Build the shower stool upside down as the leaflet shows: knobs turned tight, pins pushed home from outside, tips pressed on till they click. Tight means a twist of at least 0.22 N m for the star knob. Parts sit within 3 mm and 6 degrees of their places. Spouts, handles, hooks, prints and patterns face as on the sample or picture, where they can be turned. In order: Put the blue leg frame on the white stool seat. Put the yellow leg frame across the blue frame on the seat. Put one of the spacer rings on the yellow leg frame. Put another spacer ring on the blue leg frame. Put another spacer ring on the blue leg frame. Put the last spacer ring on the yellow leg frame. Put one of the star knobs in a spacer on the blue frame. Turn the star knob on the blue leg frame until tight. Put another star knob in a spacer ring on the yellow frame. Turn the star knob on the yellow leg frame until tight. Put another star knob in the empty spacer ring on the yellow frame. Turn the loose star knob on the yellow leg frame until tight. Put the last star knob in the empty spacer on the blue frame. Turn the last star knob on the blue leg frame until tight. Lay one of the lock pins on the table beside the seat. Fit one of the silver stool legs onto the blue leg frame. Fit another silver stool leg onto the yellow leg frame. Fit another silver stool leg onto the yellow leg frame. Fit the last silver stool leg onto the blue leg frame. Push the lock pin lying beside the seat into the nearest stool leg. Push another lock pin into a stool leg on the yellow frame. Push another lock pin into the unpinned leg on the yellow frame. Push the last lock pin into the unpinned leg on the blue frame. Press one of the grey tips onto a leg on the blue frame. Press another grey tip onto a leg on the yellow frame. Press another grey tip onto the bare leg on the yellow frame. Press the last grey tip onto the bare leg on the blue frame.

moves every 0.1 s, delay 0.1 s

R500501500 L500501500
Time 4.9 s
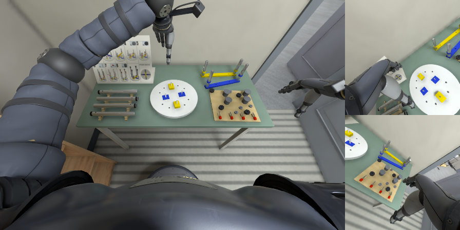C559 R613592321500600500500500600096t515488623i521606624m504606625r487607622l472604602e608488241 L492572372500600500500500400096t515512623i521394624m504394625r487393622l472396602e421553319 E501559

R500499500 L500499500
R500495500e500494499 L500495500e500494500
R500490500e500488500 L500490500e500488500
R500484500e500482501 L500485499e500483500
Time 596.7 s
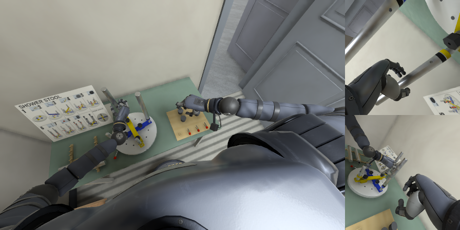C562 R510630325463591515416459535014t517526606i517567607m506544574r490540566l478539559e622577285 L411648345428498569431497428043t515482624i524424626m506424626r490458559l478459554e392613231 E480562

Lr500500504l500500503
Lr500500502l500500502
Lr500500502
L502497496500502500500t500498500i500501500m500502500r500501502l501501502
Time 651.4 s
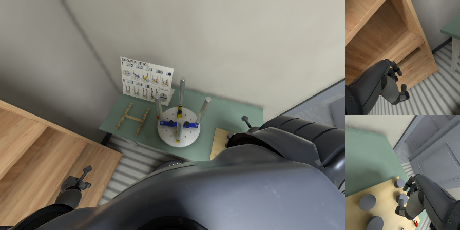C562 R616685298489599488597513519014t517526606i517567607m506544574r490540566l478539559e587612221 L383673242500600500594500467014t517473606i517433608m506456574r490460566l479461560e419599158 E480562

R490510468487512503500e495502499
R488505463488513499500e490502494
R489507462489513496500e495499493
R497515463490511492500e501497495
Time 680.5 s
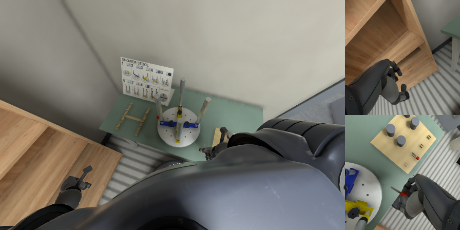C562 R537671282436574523572568483001t518536605i518559608m507545563r490542556l478542551e587601207 L383673242500600500594500467014t517473606i517433608m506456574r490460566l479461560e419599158 E480562

R466501499503495519500e511498506
R467504495503494518500e515498510
R468506493502493517500e513500511
R469508491502492517500e511502512
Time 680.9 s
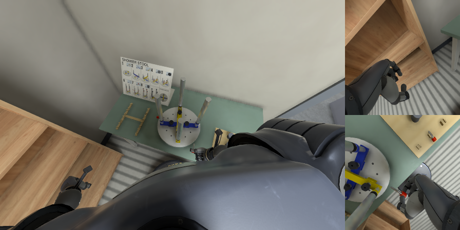C562 R520670281416550519550586492001t518536605i518559608m507545563r490542556l478542551e592601210 L384673242500600500594500467014t517473606i517433608m506456574r490460566l479461560e419599158 E480562

R468509491501492517500e510505515
R468510491501492517500e509509519
R471509497501493514500e505513520
R477508507501496508500e497516518
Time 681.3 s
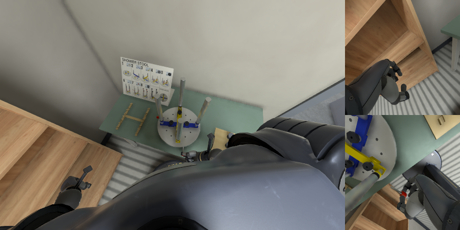C562 R507672277405531511530595497001t518536605i518559608m507545563r490542556l478542551e594603215 L384673242500600500594500467014t517473606i517433608m506456574r490460566l479461560e419599158 E480562

R485506511500498503500
hold
hold
hold
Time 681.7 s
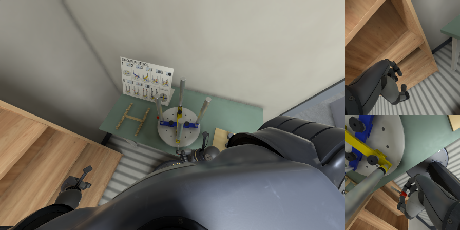C562 R502674280404526508526597498001t518536605i518559608m507545563r490542556l478542551e593608221 L384673242500600500594500467014t517473606i517433608m506456574r490460566l479461560e419599158 E480562

hold
hold
hold
Rt502519489i505477484r500501500
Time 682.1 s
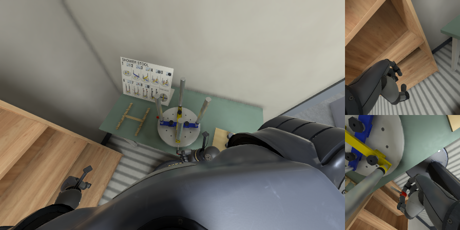C562 R502674280404526508526597498001t518536605i518559608m507545563r490542556l478542551e593608221 L384673242500600500594500467014t517473606i517433608m506456574r490460566l479461560e419599158 E480562

hold
R500501500
hold
R500501506
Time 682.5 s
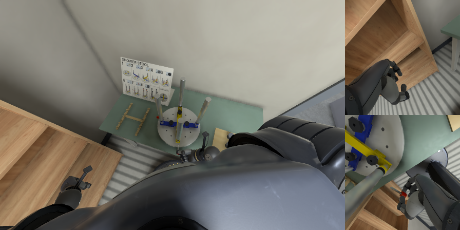C562 R502674280404526508526597498001t517535605i518558608m507545563r490543556l478542551e593608221 L384673242500600500594500467014t517473606i517433608m506456574r490460566l479461560e419599158 E480562

R500501517501501500500
R500500522501502500500
R500501519
R501501513
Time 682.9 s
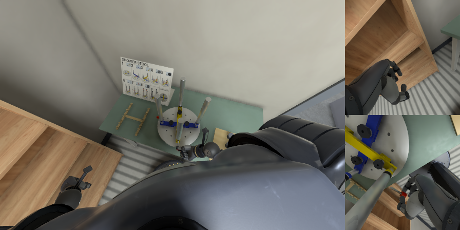C562 R502673287404526510526597499001t517535605i518558608m507545563r490543556l478542551e591612225 L384673242500600500594500467014t517473606i517433608m506456574r490460566l479461560e419599158 E480562

R501501510
R501501509
R501501509
R501500509
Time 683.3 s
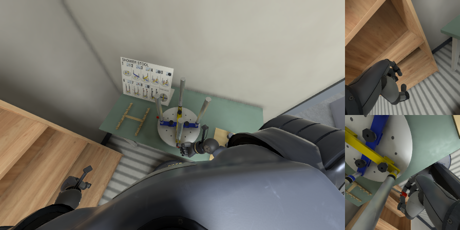C562 R502674291404526510526597498001t516535605i518559608m507545563r490543556l478542551e591613228 L384673242500600500594500467014t517473606i517433608m506456574r490460566l479461560e419599158 E480562

R500500508
hold
hold
hold
R500499511
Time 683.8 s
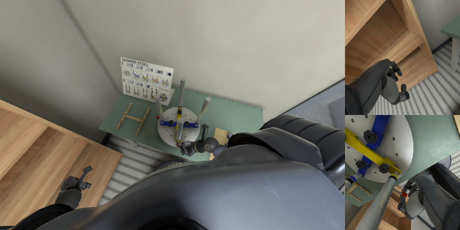C562 R502674291404526510526597498001t516535605i518559608m507545563r490543556l478542551e591613228 L384673242500600500594500467014t517473606i517433608m506456574r490460566l479461560e419599158 E480562

R501499518501500501500
R501499522
R501499521
R501499518
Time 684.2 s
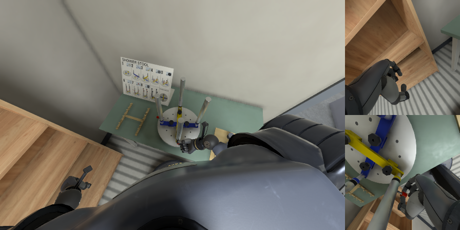C562 R502674297404525510525597498001t516535605i518559608m507545563r490543556l478542551e591615233 L384673242500600500594500467014t517473606i517433608m506456574r490460566l479461560e419599158 E480562

R501499514502499500500
R500499510
hold
Ri505477482
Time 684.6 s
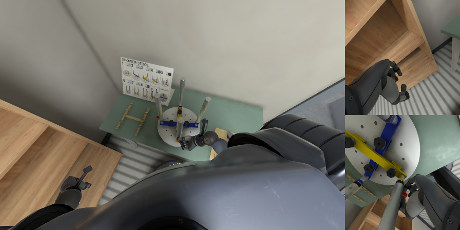C562 R503673299404525510525597499001t516535605i518559608m507545563r490543556l478542551e591616235 L384673243500600500594500467014t517473606i517433608m506456574r490460566l479461560e419599158 E480562

hold
hold
hold
R500500506t503514493i504483489
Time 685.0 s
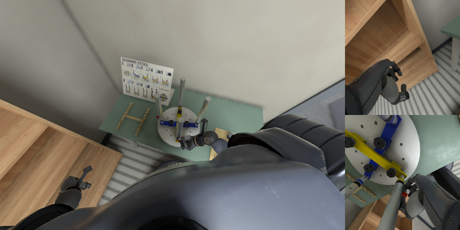C562 R503673299404525510525597499001t516535605i518559608m507545563r490543556l478542551e591616235 L384673242500600500594500467014t517473606i517433608m506456574r490460566l479461560e419599158 E480562

R500500504t501504498i501494497
R500499504501500500500t500499500i500501500
Rt500498500i500502500
Rt500496500i500502499
Rt500495500i500504499m500500501
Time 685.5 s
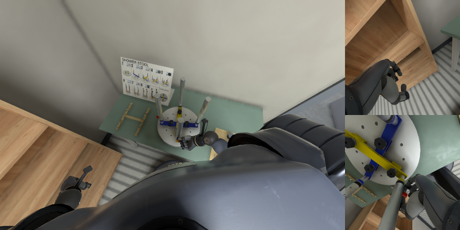C562 R503673299404525510525597499005t516533605i518562609m507545563r490543556l478542551e591616234 L384673242500600500594500467014t517473606i517433608m506456574r490460566l479461560e419599158 E480562

Rt501492502i500507499m500499505r500499502l500499501
Rt501492502m500500506r500498506l501498505
Rt501495501i499505500m500500506r500498504l500498504
R501501499m500500506r500497504l501498506
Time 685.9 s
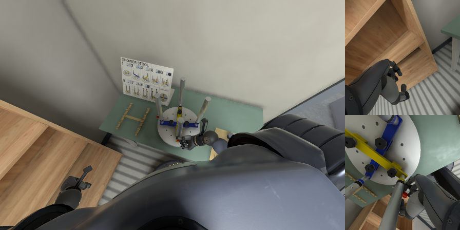C562 R503673300404525510525597499016t516525607i518568607m507544568r490541560l478540553e591616234 L384673242500600500594500467014t517473606i517433608m506456574r490460566l479461560e419599158 E480562

R505500488t501503499i500499500m500499505r500499505l501499505
R512499475500500499500t501509497i501492497m500499501r500500503l501500502
R523500470498502493500t501514495i502487495m500500497r500501499l500501498e515478476
R533503472497503488500t500500501i500501501m500500501r500500502l500500501e513477475
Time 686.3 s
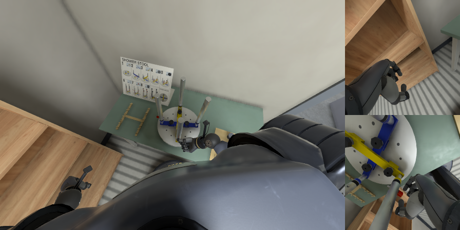C562 R505673294404526510526597500013t517527606i517567607m507543573r490540564l479539558e594613229 L384673242500600500594500467014t517473606i517433608m506456574r490460566l479461560e419599157 E480562

R538505479496504484500i499505503r500500502e507481477
R538507485495504482500m500500502e503485481
R537508489495505481500m500500501r500500501e500489485
R537508489496505481500e499491487
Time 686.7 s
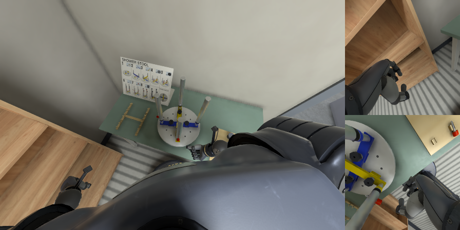C562 R523675285414550513549587491012t517528607i517566608m507543573r490540565l479539559e597603219 L383673242500600500594500467014t517473606i517433608m506456574r490460566l479461560e419599158 E480562

R537508488496505481500
R537509488495504481500
R536509489495504481500
R536509489495505481500
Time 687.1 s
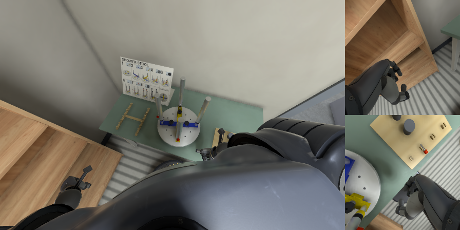C562 R537678281430570515568572484013t517527607i517567608m507543574r490540566l479539559e597601215 L384673242500600500594500467014t517473606i517433608m506456574r490460566l479461560e419599158 E480562

R536509489495505481500e498498496
R536509489495505481500e499499498
R536509489496504481500e498500498
R536509489496504481500e496502498
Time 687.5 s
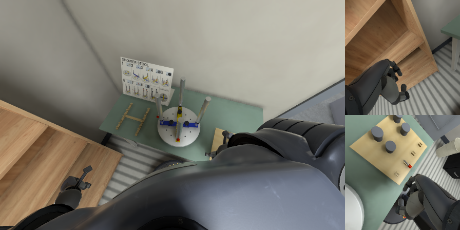C562 R554683276453587513583549474013t517527607i517567608m507543574r490540566l479539559e596600213 L384673242500600500594500467014t517473606i517433608m506456574r490460566l479461560e419599158 E480562

R536509489495505481500e496504500
R535510490495505482500e496505502
R534510490495505482500e496506503
R532509490496504483500e496506503
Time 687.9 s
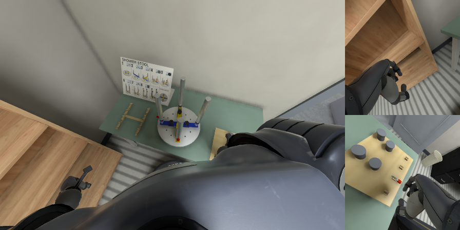C562 R573687271482598509592520465013t517527607i517567608m507543574r490540566l479539559e594602214 L384673242500600500594500467014t517473606i517433608m506456574r490460566l479461560e419599158 E480562

R527508492497503486500e497505503
R520506494497502489500e498504503
R511504497
R503502499500501498500
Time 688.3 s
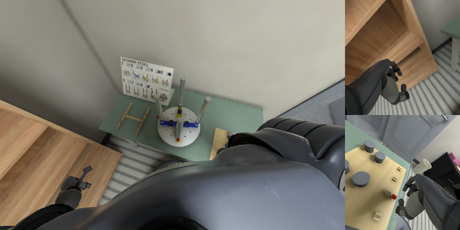C562 R584690268501600505592501461013t517527607i517567608m507543574r490540566l479539559e593603215 L383673242500600500594500467014t517473606i517433608m506456574r490460566l479461560e419599158 E480562

hold
hold
hold
hold
hold
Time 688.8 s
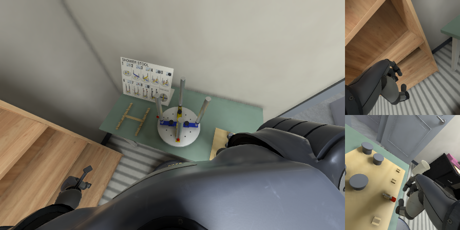C562 R584690267502600505592500460013t517527607i517567608m507543574r490540566l479539559e593603214 L384673242500600500594500467014t517473606i517433608m506456574r490460566l479461560e419599158 E480562

R499512501
R498523503499499500500
R498529503
R498529502e493512510
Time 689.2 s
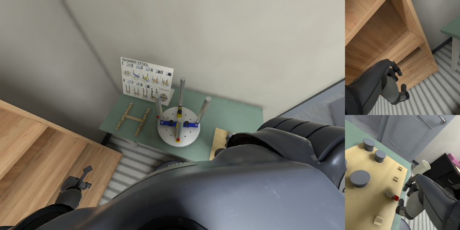C562 R583697268502600504592500461013t517527607i517567608m507543574r490540566l479539559e590607217 L384673242500600500594500467014t517473606i517433608m506456574r490460566l479461560e419599158 E480562

R499525500e495510509
R500519500
R500511500
hold
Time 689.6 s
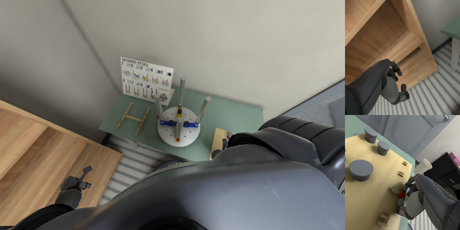C562 R583705268502600504592500461013t517527607i517567608m507543574r490540566l479539559e589610219 L384673242500600500594500467014t517473606i517433608m506456574r490460566l479461560e419599158 E480562

hold
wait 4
Rt500505500i500495500
hold
Ri500495500
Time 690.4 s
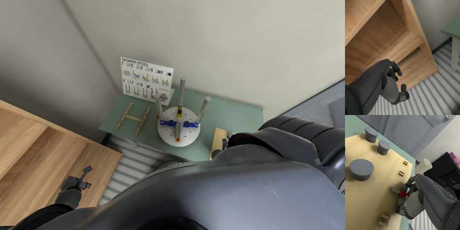C562 R583705268502600504592500461008t517530607i518563608m507543574r490540566l479539559e588611220 L384673242500600500594500467014t517473606i517433608m506456574r490460566l479461560e419599158 E480562

Rt500502500i500495500
Ri501495500
Rt500502500i500500499
Rt501502498i501496498
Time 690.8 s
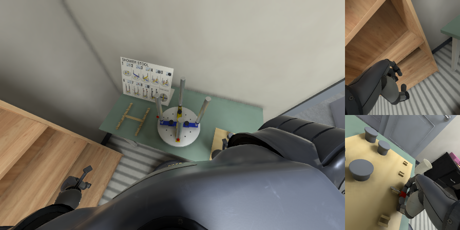C562 R583705268502600504592500461004t517532607i518560608m507543574r490540566l479539559e588611220 L383673242500600500594500467014t517473606i517433608m506456574r490460566l479461560e419599158 E480562

R499502500t501511494i502487493m500500498r500501498l500500498
R500503500t502519488i504480487m500500497r500500497
Rt503521487i505479485m500500497l501500497
R500502500t503521487i505479486m500500497r500500497
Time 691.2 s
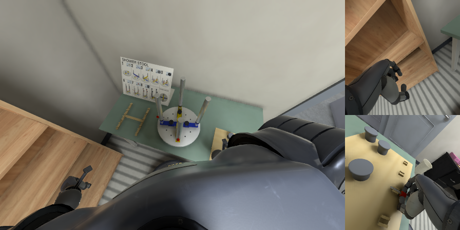C562 R583706268502600504592500461001t517535605i519558607m507543571r490540563l479539557e588611220 L384673242500600500594500467014t517473606i517433608m506456574r490460566l479461560e419599158 E480562

R500502500t503521488m500500497r500500497l501501497
Rm500500497r500500497
Rm500500497r500500497l500500498
Rm500500497r500500497l500500498
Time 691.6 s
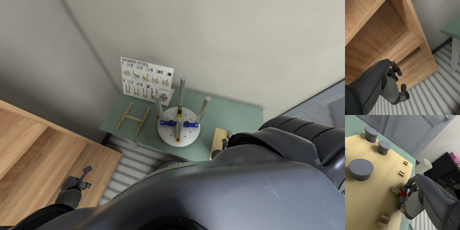C562 R583706268502600504592500461001t518535605i518559607m507543568r491540560l479540554e588611220 L384673242500600500594500467014t517473606i517433608m506456574r490460566l479461560e419599158 E480562

hold
Ri505478486m500500497r499501498l500501498
hold
hold
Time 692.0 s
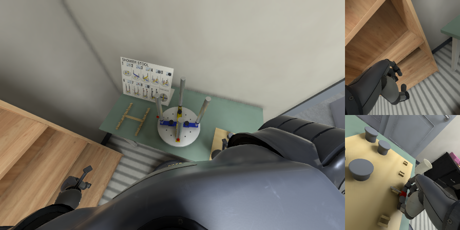C562 R583706268502600504592500461001t518535605i518558607m507543564r490540558l479540552e588611220 L384673242500600500594500467014t517473606i517433608m506456574r490460566l479461560e419599158 E480562

R500488501500499501500m500501499r500501499l500501499
R500475503499498502500
R499471510497493504500
R497476517495487507500i505478484r500502499e523488509
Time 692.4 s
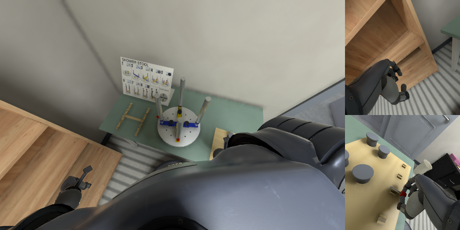C562 R583699269500600503593501463001t518535605i518558608m507544563r490541556l478542551e590608218 L384673242500600500594500467014t517473606i517433608m506456574r490460566l479461560e419599158 E480562

R497483521494484509500e525490516
R497490521493484510500e523493519
R497493522494484510500
R496494522494484510500
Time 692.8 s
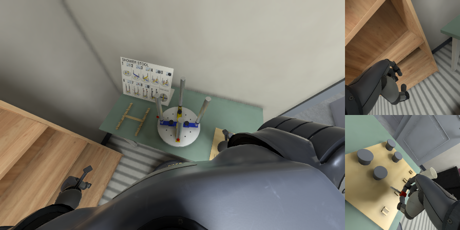C562 R581691279486599492598513488001t518535605i518558608m507544563r490543556l478542551e601604226 L383673242500600500594500467014t517473606i517433608m506456574r490460566l479461560e419599158 E480562

R496494522494484510500
R496494522494484510500
R497494522494484510500
R497495522494484510500
